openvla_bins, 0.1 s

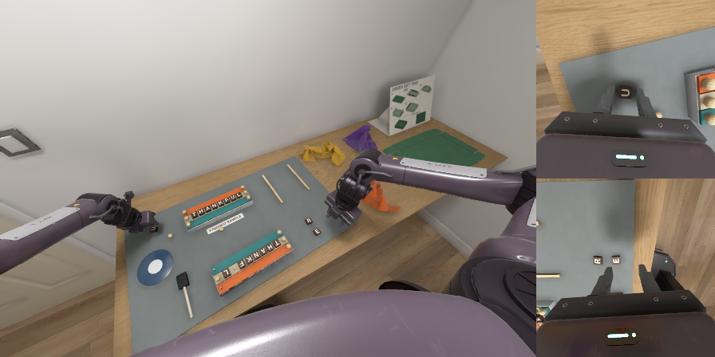R 248 156 690, 0 64 77, 55 64 -54, 47. L -495 197 782, -5 42 91, 98 -16 13, 38. Base. Head -14 50. Camera 1577, 0 -64 -77

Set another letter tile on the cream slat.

128 128 128 128 128 128 108 128 130 130 128 128 128 87 128 128 128 128 128
